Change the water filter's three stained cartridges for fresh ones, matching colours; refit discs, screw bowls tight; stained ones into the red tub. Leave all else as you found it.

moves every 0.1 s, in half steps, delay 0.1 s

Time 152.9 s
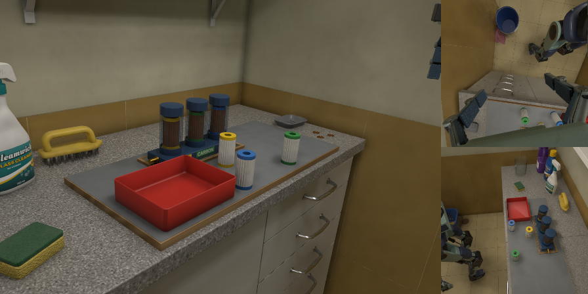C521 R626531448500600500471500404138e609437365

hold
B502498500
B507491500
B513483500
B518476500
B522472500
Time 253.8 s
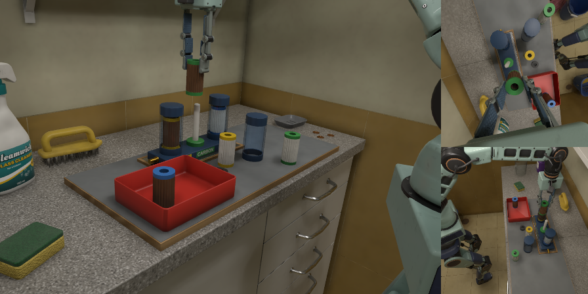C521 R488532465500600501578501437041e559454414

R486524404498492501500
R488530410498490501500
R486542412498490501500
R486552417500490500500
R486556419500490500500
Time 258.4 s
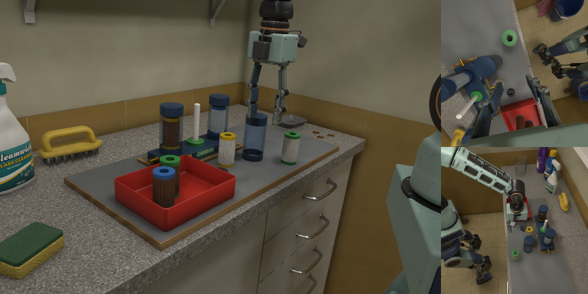C521 R531557457500600499572500431062e581441401

R581498561502510499500
R571510555499508498500e524510527
R556528545499506498500e520514534
R534540526502504499500
R515542510502504499500
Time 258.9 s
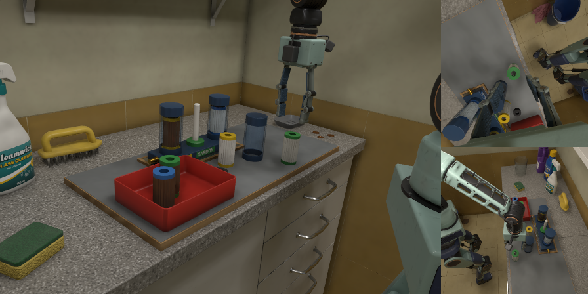C521 R552560473500600499565500424062e587443407

R505530503
R499514502
hold
R499500498
hold
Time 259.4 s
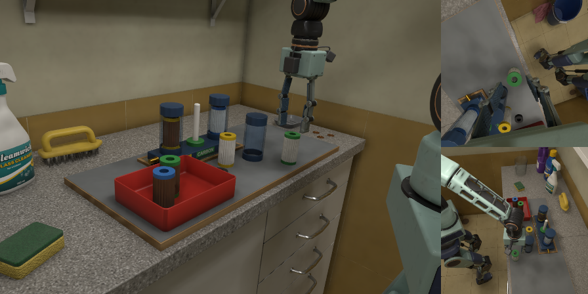C521 R553566474500600500564500423062e587445411

R500500500
R500504500
R502522501
R504540501
R504544501
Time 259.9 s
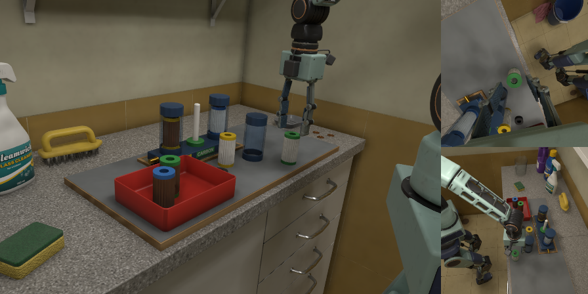C521 R554569474500600500564500423062e587445412

R502538499
R500522500
hold
hold
R500498500500500500474
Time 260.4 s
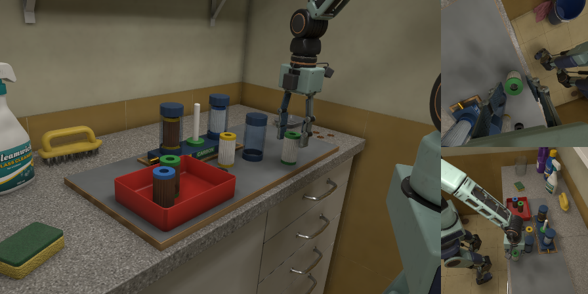C521 R554576474500600500564500423062e586448416

R500500500
hold
hold
hold
hold
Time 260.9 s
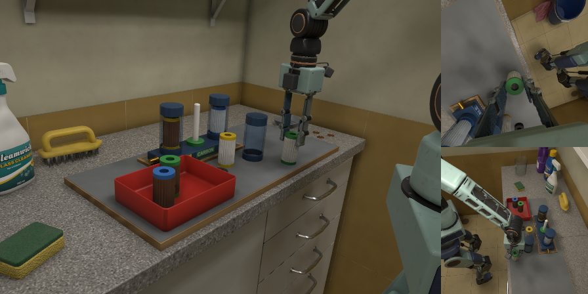C521 R554576474500600500564500423040e586448416

R499500498500500500495
hold
R500500500
hold
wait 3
R500474500
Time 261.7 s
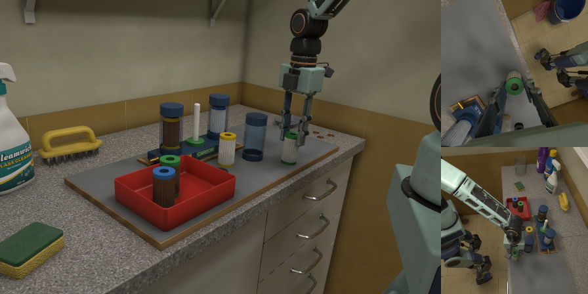C521 R554576474500600500564500423040e586448416

R500444500
R500416500500498500500
R498404501
R486400502500498500500
R471402502500496500500
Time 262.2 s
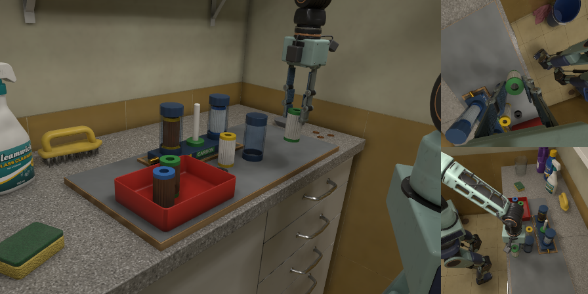C521 R554559474500600500565500424040e588443407

R449424502498494499500
R429450505
R409464508500494500500
R400470507501494502500
R395470504500494500500
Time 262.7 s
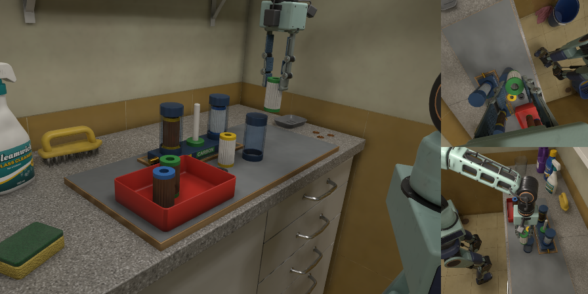C521 R538540475501600500568499427040e583442405

R396472506500494500500
R396472508501494502500
R396472508502494501500
R398472505502494501500
R400480505501494502500
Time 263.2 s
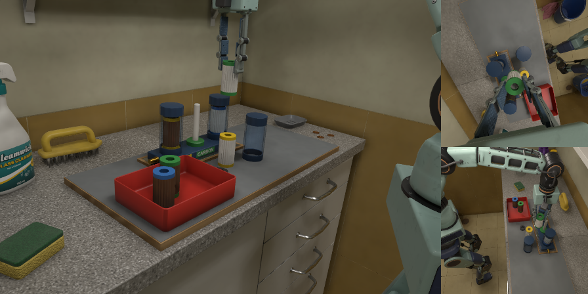C521 R510532477501600500572499431040e570450414

R419506506500496500500
R435534505500496500500
R463548502
R490546501
R502532499
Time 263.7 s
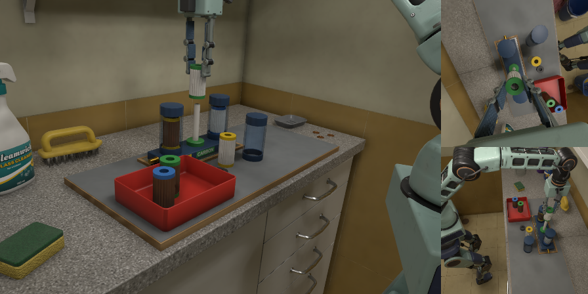C521 R489537477501600499575499434040e556462421

R502518501501500502500
R500512500
R500510500
R500506500
hold
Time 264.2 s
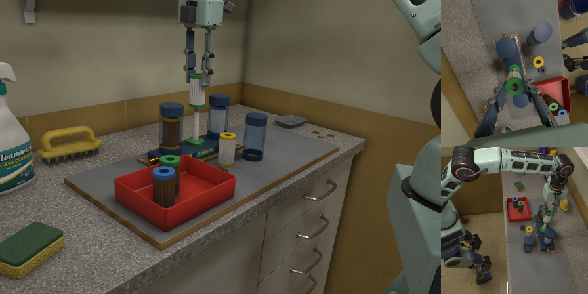C521 R490542477500600500575500434040e556462421

R500500500
hold
R500504500
R500518500e504504507
R500536500e505508511
R500550500
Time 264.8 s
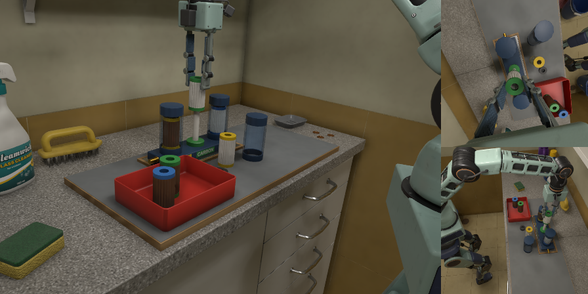C521 R490544477500600500575500434040e557462422

R500556500
R502560499
R502558499
R500548500
R499536498
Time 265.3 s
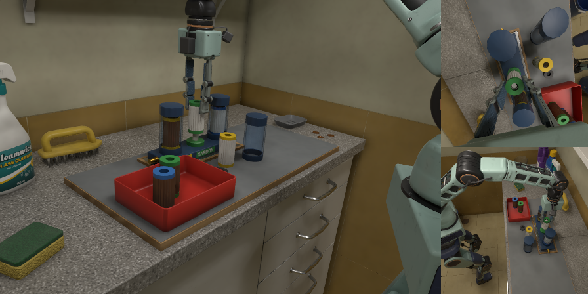C521 R490560477500600500575500434040e556466425

R499524498
R500514500
R500506500
R500504500500500500517
hold
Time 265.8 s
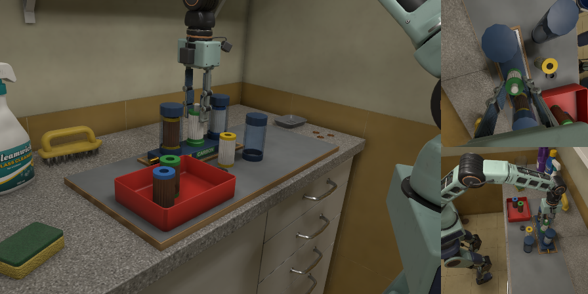C521 R490565477500600500575500434040e555467426

hold
hold
hold
hold
R500474500
R500446500
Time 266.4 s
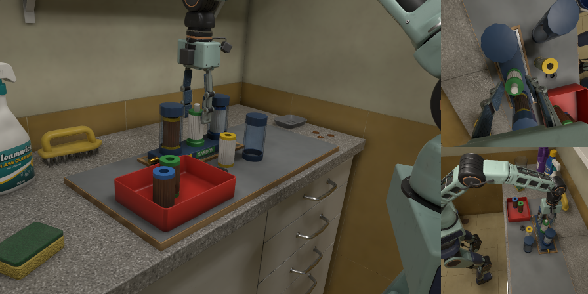C521 R490566477500600500575500434058e555467426

R500424500
R503420495
R515436471
R529462446
R540498433
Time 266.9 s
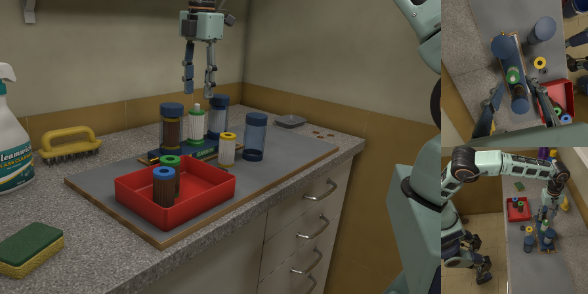C521 R491548475500600500575500434058e559460421

R543530428
R541548429
R538556434
R531574448
R523588463
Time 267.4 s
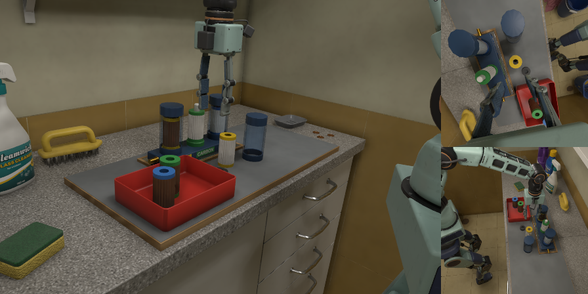C521 R502555456500600500575500434058e567448410

R518594468
R517590471
R513572478
R507554488
R503530495
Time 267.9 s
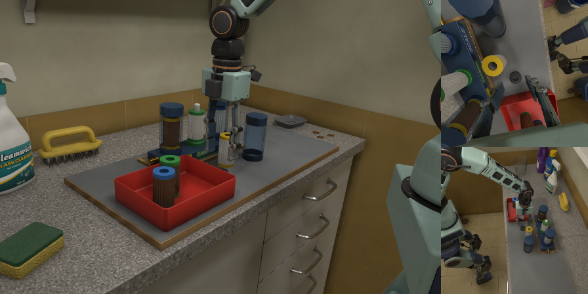C521 R507579447500600500575500434058e564452413

R501514498
R500504500
hold
hold
hold
R498512501
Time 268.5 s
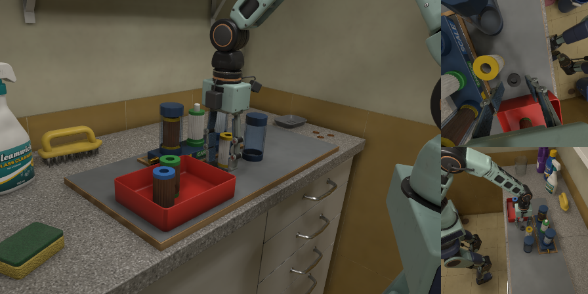C521 R507583446500600500575500434058e562453414

R498524499
R498526499
R499522498
hold
hold
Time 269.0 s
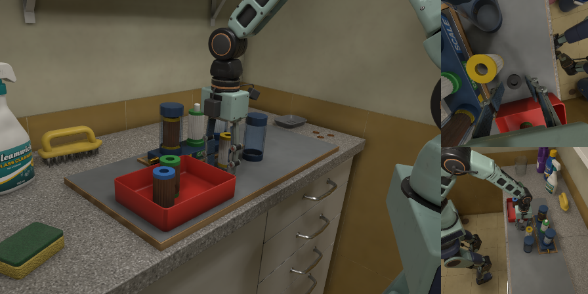C521 R507588446500600500575500434058e560456416

R500500500
R500500500500500500473
hold
hold
hold
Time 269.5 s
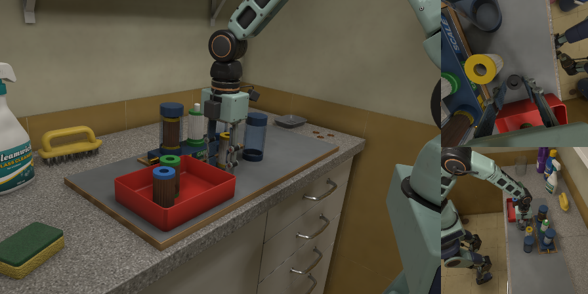C521 R507589446500600500575500434040e560456416

hold
hold
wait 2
R500476500
R500448500
R500424500
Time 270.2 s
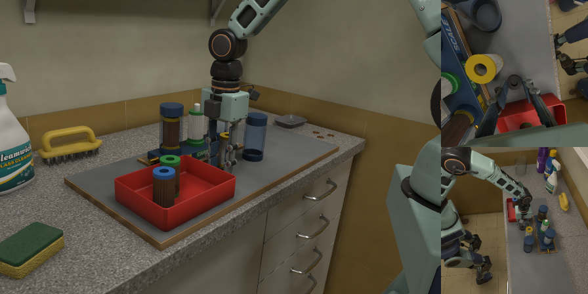C521 R507588446500600500575500434037e561455415

R497412505
R487412522
R478416539
R470422550
R467420555
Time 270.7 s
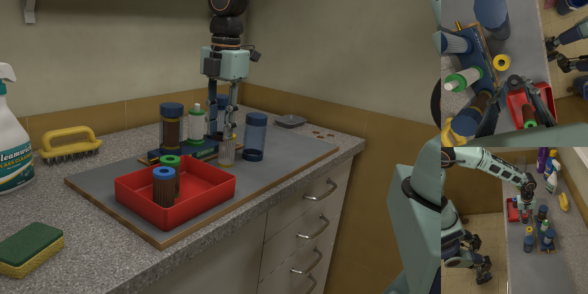C521 R504564451500600500575500434037e567448409

R466422559e492518523
R464428564
R464444566
R465468561
R466504557
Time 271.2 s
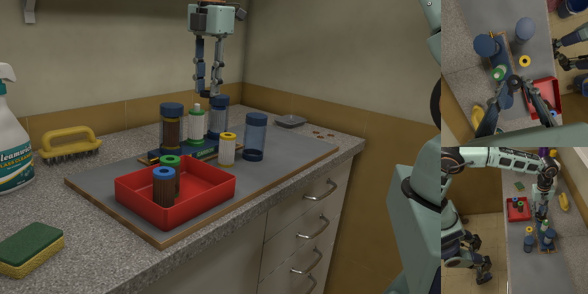C521 R495544467500600499575499434037e563454415

R470536550
R483550529
R494548510
R500532500
R500518500
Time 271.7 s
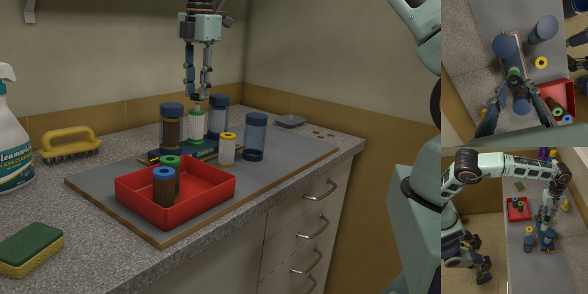C521 R489550477500600499575499434037e556464423

R500514500
R500512500
R500508500
hold
hold
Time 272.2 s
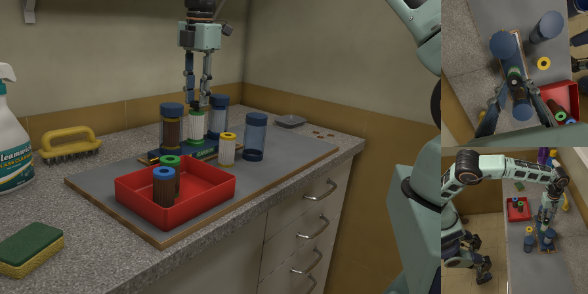C521 R489555477500600500575500434037e556465424

hold
R500506500
R500512500
R500512500
R500510500
hold
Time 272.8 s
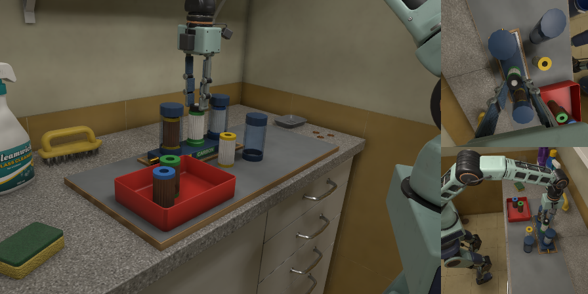C521 R489557477500600500575500434037e556465424

R499504498500500500517
hold
hold
hold
hold
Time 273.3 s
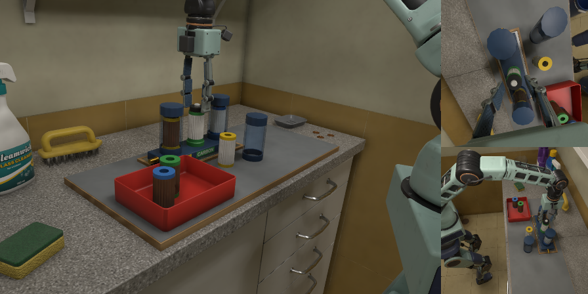C521 R489558477500600500575500434054e556465424

hold
R500474500500494500522
R506450500500484500500
R534448501500464500500
R567464502500446500500
R590478502498428501500
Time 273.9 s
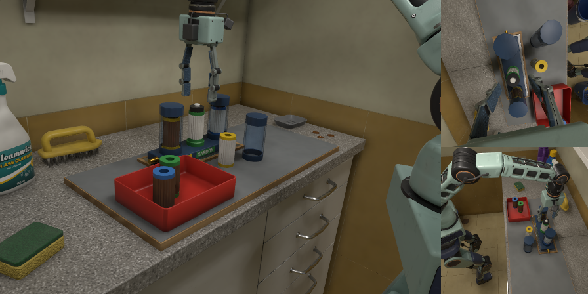C521 R491551477500600500581500441073e559462423

R598490502498412501500
R598496502498406499500
R596500501498408499500
R587512501498420501500e567482496
R575526502500434500500e556492499
